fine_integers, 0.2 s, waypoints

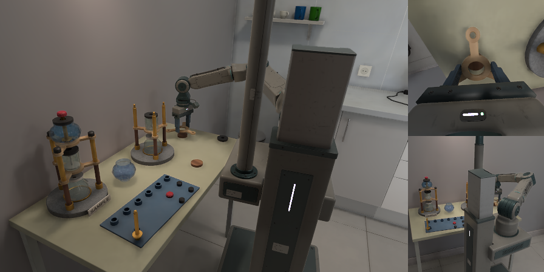R 342 528 50, 0 0 -100, -94 34 0, 68. Base. Camera -848 70 622, 86 25 -44, 30 -95 4
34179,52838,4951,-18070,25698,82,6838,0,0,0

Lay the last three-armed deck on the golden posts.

31972,53200,13951,-16391,26784,68,5879,1,1,-10
